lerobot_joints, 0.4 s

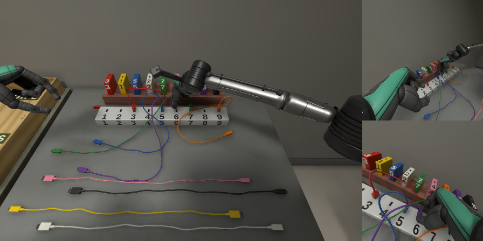R joints 74 24 -83 85 41 -59 76, 587 28 80, 0 28 -96, 100 -1 0, 5, tips 15 33 125, 15 61 126, 7 45 62, -10 43 56, -22 42 51. L joints 81 104 -82 117 142 -40 -27, 419 310 239, 3 -58 -81, -91 31 -26, 12, tips 15 -28 124, 15 -66 125, 6 -44 75, -10 -40 66, -21 -39 60. Torso joints 270. Base. Head 0 44. Camera 123 0 521, 65 0 -76, 0 -100 0
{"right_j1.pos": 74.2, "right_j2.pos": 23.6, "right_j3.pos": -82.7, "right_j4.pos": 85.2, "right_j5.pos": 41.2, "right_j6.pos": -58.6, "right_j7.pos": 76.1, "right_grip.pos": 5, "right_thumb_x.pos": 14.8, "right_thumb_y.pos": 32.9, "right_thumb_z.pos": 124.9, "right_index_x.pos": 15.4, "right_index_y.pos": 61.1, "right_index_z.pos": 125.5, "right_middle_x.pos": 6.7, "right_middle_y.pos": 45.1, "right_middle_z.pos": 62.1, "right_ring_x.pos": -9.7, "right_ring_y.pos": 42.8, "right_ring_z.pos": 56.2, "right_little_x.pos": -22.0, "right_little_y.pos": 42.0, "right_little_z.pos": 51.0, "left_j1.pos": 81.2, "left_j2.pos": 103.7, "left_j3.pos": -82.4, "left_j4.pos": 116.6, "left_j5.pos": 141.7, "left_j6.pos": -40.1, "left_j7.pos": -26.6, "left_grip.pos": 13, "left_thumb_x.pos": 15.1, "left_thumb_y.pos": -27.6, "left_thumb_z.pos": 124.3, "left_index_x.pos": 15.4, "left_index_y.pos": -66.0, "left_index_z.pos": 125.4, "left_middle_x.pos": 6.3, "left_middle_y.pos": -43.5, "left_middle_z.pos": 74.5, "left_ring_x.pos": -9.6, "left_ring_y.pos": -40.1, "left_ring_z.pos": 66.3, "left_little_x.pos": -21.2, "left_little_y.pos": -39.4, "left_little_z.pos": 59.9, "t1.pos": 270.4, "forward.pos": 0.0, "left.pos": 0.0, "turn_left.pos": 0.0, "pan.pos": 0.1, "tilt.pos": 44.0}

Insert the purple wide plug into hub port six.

{"right_j1.pos": 73.0, "right_j2.pos": 23.2, "right_j3.pos": -83.1, "right_j4.pos": 84.8, "right_j5.pos": 38.8, "right_j6.pos": -58.3, "right_j7.pos": 78.1, "right_grip.pos": 0, "right_thumb_x.pos": 15.9, "right_thumb_y.pos": 43.1, "right_thumb_z.pos": 122.2, "right_index_x.pos": 17.4, "right_index_y.pos": 52.2, "right_index_z.pos": 123.2, "right_middle_x.pos": 6.7, "right_middle_y.pos": 45.2, "right_middle_z.pos": 62.1, "right_ring_x.pos": -9.8, "right_ring_y.pos": 42.9, "right_ring_z.pos": 56.0, "right_little_x.pos": -21.7, "right_little_y.pos": 42.1, "right_little_z.pos": 51.0, "left_j1.pos": 81.2, "left_j2.pos": 103.7, "left_j3.pos": -82.4, "left_j4.pos": 116.6, "left_j5.pos": 141.7, "left_j6.pos": -40.0, "left_j7.pos": -26.6, "left_grip.pos": 13, "left_thumb_x.pos": 15.1, "left_thumb_y.pos": -27.8, "left_thumb_z.pos": 124.4, "left_index_x.pos": 15.3, "left_index_y.pos": -65.9, "left_index_z.pos": 125.4, "left_middle_x.pos": 6.3, "left_middle_y.pos": -43.5, "left_middle_z.pos": 73.9, "left_ring_x.pos": -9.6, "left_ring_y.pos": -40.1, "left_ring_z.pos": 65.8, "left_little_x.pos": -21.0, "left_little_y.pos": -39.5, "left_little_z.pos": 60.0, "t1.pos": 270.3, "forward.pos": 0.0, "left.pos": 0.1, "turn_left.pos": 0.0, "pan.pos": 0.1, "tilt.pos": 43.9}
